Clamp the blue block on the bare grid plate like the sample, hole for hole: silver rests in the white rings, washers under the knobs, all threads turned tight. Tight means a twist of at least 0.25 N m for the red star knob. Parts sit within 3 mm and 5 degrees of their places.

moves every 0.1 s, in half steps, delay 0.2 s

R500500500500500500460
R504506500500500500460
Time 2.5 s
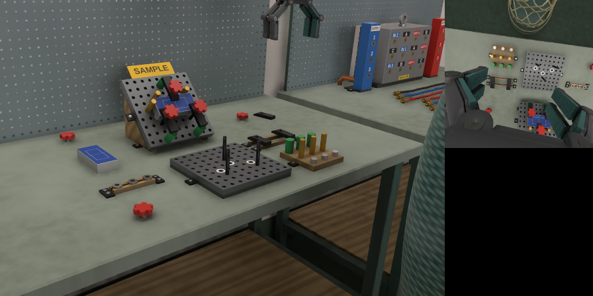C521 R542538540499600500413499451112e660459518

R514518502500500500460
R527534505500500500460
R536548507500498500460
R546562509500498500460e535510519
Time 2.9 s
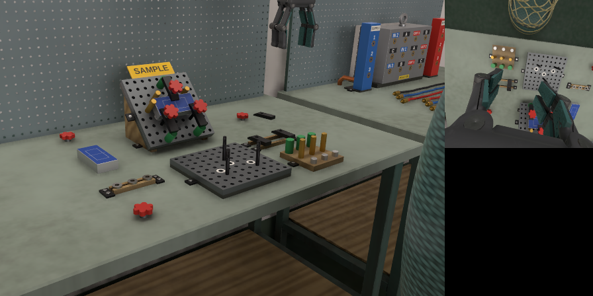C521 R544541540499600500413499451072e661460518

R553574510500498500460e541514523
R559580512501498502463e543516522
R560580510e541514521
R560578510502498499500e536516521
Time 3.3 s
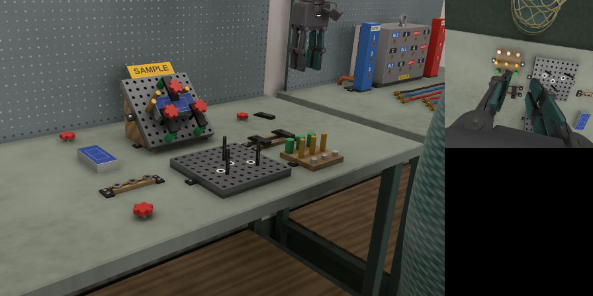C521 R553553542499600500413499450038e668462522

R556578511
R556578511500498500500
R558578510
R555578510500498500500e526520523
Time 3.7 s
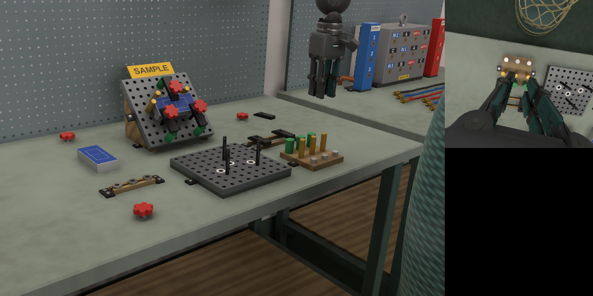C521 R566571545499600501414499449026e676465526

R549578510e521522526
R535570508e508516521
R520556504502498499500e493512514
R509540500
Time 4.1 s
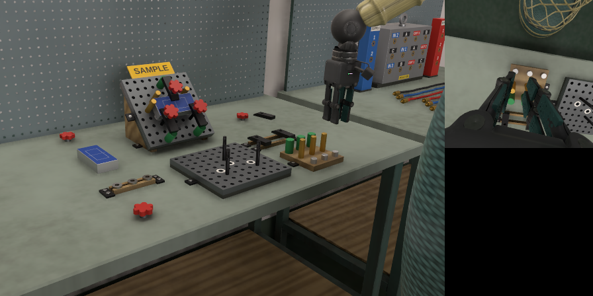C521 R579590548498600500415499448026e682469531

R502528499
R500516500
R499508498
R499504498
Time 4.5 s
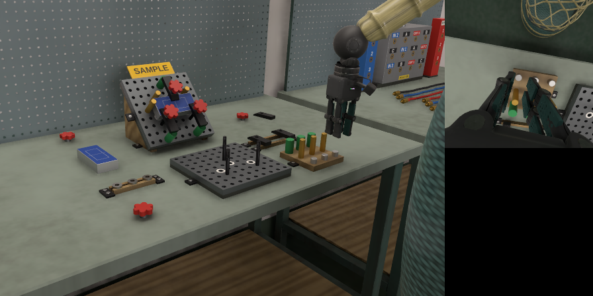C521 R581598548499600501415499447026e680471534

hold
hold
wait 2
R498512501
R499524503
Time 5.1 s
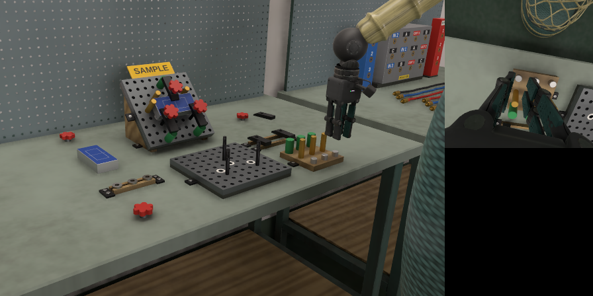C521 R581599548499600501415499447026e679472534

R499534503
R500538500e483512515
R499538498e483512517
R500536500
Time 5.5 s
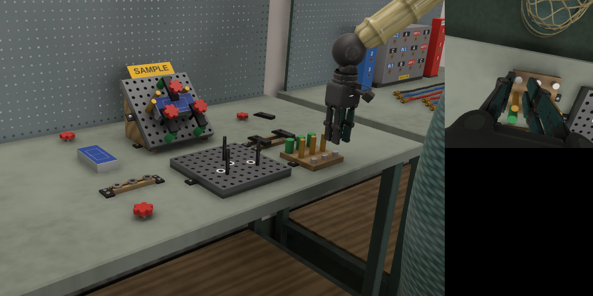C521 R581604548499600501415500447026e676473535

R500528500
R499518498
R499510498
R500506500
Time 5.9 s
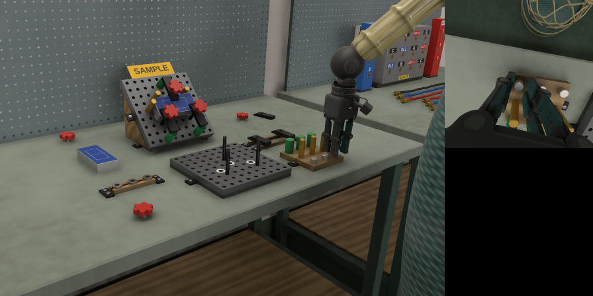C521 R581612549499600501415500447026e672475538

hold
hold
R499500498501500502474
hold
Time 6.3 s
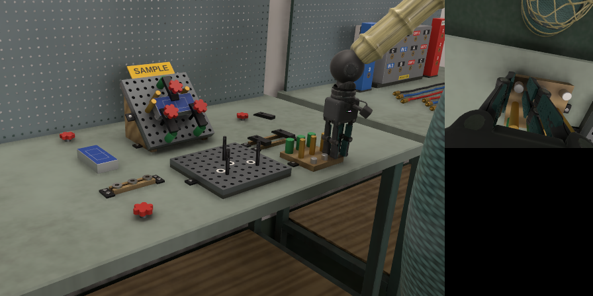C521 R581613548499600501415500447026e671475539

hold
hold
hold
hold
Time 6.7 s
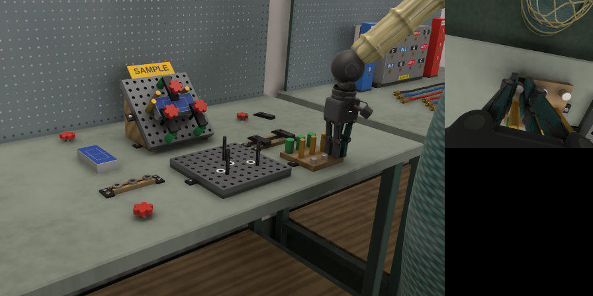C521 R581613548498600501415499447013e671475539

R500484500
R500466500
R500444500e533488487
R495430498e536486483
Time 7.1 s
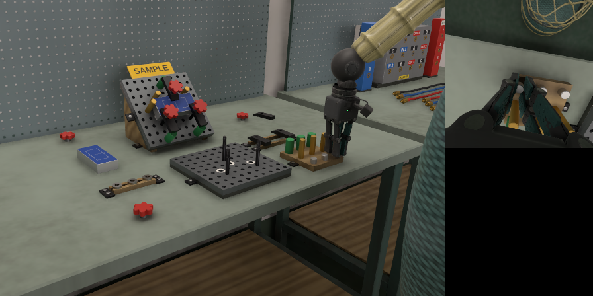C521 R581612548498600501415499447013e672475538

R476426491e515484480
R449430482499498498500e484484481
R424452474499496498500e448488489
R409474470500494500500e427494494
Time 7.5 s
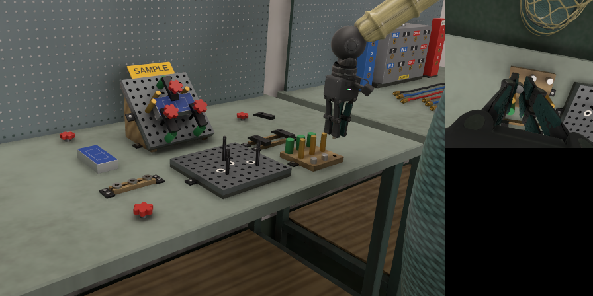C521 R578596547498600501415499447013e678471534

R404486470e417498497
R403490468500496500500e414502496
R403492468500494500500e415504493
R403496468499494503500e415508493
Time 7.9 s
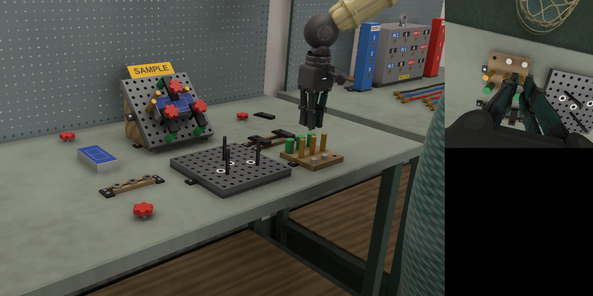C521 R558590541499600501417500444013e663469532

R403496468499496503500e417510492
R403496468501496502500e418514490
R401494467501496502500e416516486
R402494466501496502500e418518485
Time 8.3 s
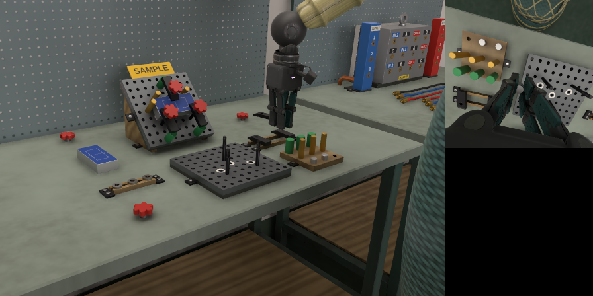C521 R537589534499600501419500441013e644471531

R406494469501496502500
R412498473501496502500
R433504479500496500500
R457514485
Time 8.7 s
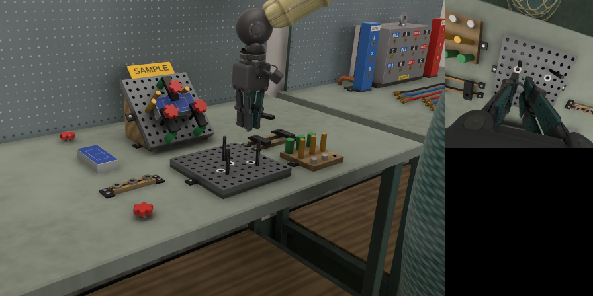C521 R515588526499600501421500439013e626475527

R481518493499498503500
R497518499e496510511
R503512501e500508509
R501508502e499504503
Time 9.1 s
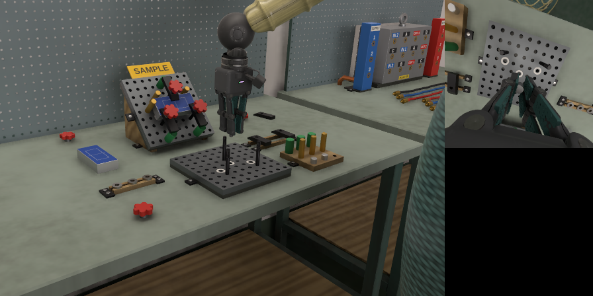C521 R507591524498600501422499437013e616478525

R500504500e498502501
Re498500501
hold
hold
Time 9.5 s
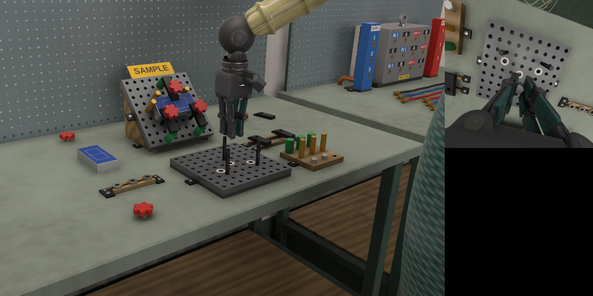C521 R507593524498600501422499437013e615479526

hold
R499500498
R499502498
R499506498
R500510500
R500516500
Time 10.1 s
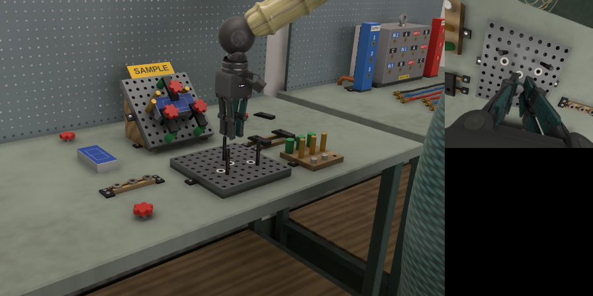C521 R507593524498600501422499437013e615479526

R500520500
R500528500
R502536499e488516508
R499542498e486518509
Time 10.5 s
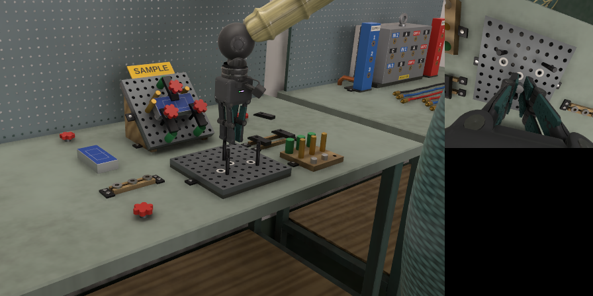C521 R507597524498600501422499437013e614480526

R500542500e485516505
R500532500e488510503
R499520498e493508503
R500514500
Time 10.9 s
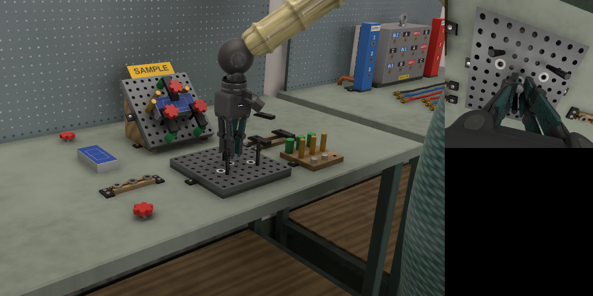C521 R507606524498600501422499437013e611484528

R500512500
R500510500
R500512500
R500512500
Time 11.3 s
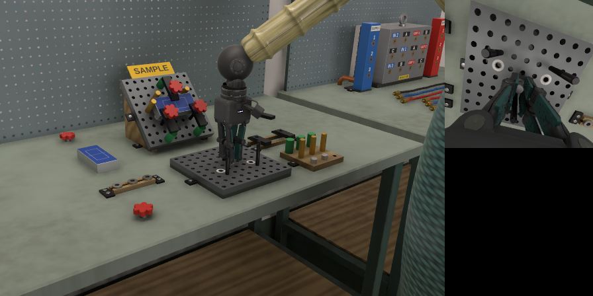C521 R507609524498600501422499437013e609485528

R500510500
hold
hold
R500502500500500500513
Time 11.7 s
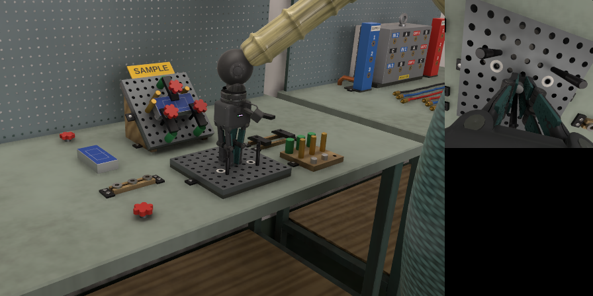C521 R507612524498600501422499437013e608486528

hold
hold
hold
R502496499
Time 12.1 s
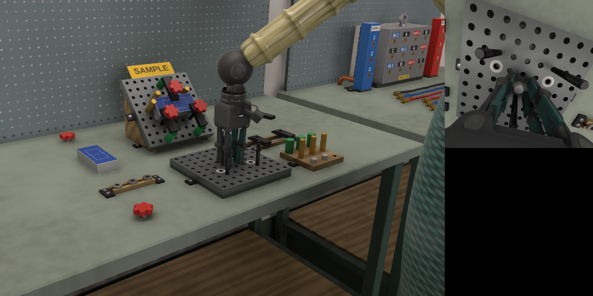C521 R507612524498600501422499437026e608486529

R500482500
R500464500
R500440500e524478495
R499420498e531474495
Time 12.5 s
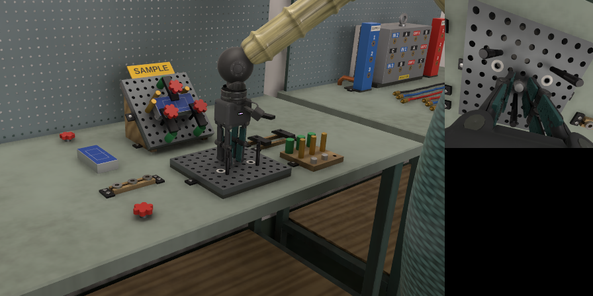C521 R507610524498600501422499437026e609485528

R499402498e536466488
R507404501e538466487
R540436510e555470501
R576476522e573474514
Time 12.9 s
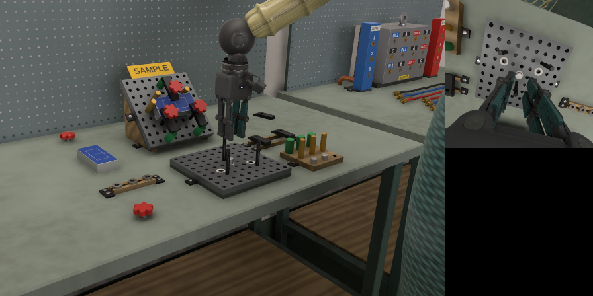C521 R507594524498600501422499437026e615479526

R599500527e584478520
R603510527e586482519
R605512526e588486518
R604512529e587488517
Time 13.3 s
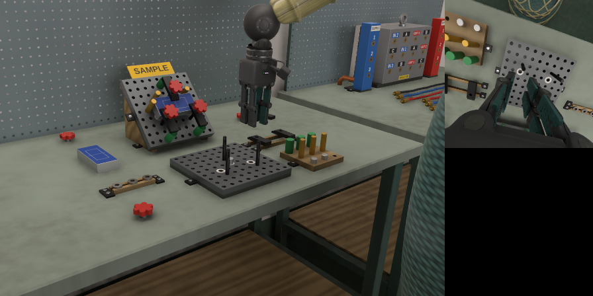C521 R524586528498600501422499437026e630473528

R604510529e588490514
R604512529e590494513
R603516527e589498511
R603522527e587502510
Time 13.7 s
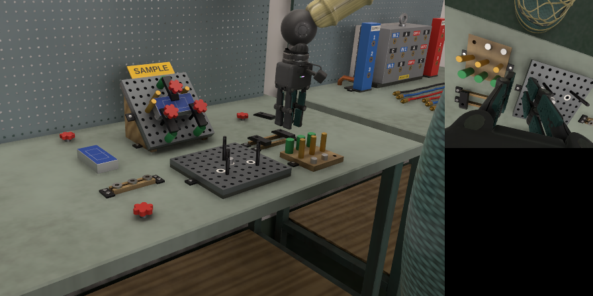C521 R547589534497600501422498437026e650470531

R593534525e571508511
R578548521e551512514
R544558513e511514515
R512560503e479514516
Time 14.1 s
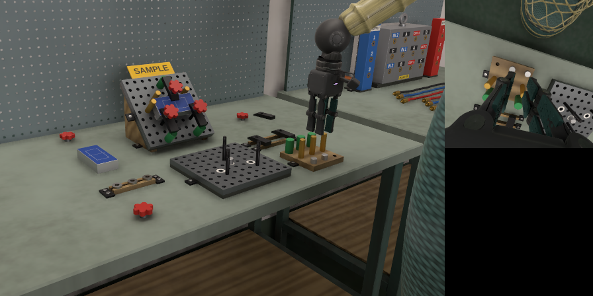C521 R569595540497600501422498437026e669471534

R499548498
R499530498
R502516499
R500508500
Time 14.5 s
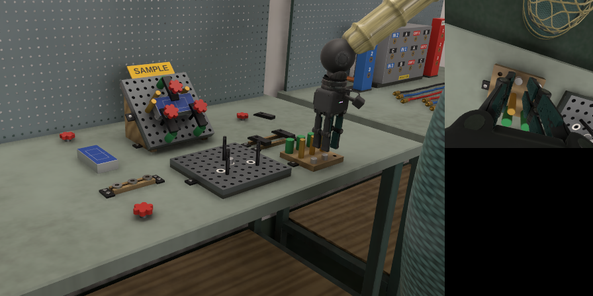C521 R572606541498600501422499437026e669474537

hold
hold
hold
hold
hold
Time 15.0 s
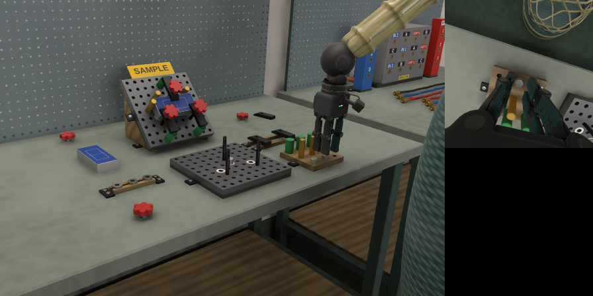C521 R572608541498600501422499437026e667474538

R499512498
R499522498
R500524500
R500516500
R502510499
